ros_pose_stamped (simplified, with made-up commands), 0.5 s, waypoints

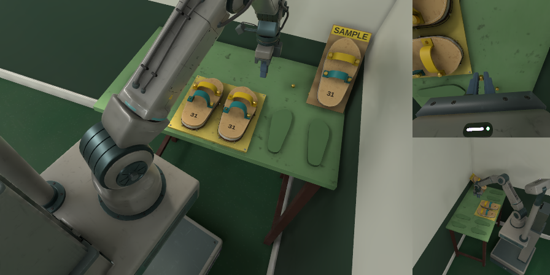R 624 -83 76, 3 -12 -99, 98 22 1, 11. Base. Camera -94 -294 700, 50 29 -82, 55 -84 3
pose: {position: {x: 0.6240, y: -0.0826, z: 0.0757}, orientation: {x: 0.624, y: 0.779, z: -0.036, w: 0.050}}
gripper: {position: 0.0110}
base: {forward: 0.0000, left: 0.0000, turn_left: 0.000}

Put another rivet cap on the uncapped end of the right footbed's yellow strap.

pose: {position: {x: 0.5154, y: -0.0328, z: 0.0797}, orientation: {x: 0.624, y: 0.779, z: -0.037, w: 0.047}}
gripper: {position: 0.0000}
